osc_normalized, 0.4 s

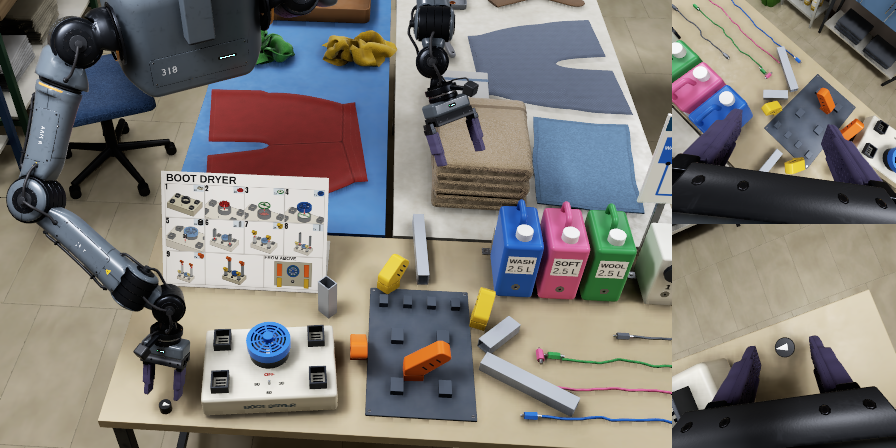R 507 -293 912, 34 -29 -89, -64 -77 0, 58. L 471 451 1295, 61 5 -79, 9 -100 0, 94. Base. Camera 1569 -390 2383, -65 32 -69, 44 90 0

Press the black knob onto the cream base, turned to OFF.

[0.048, -0.036, -0.178, 0.001, -0.013, 0.013, -0.24, 0.000, 0.000, 0.000, 0.000, 0.000, 0.000, -1.00, 0.000, 0.000, 0.000]
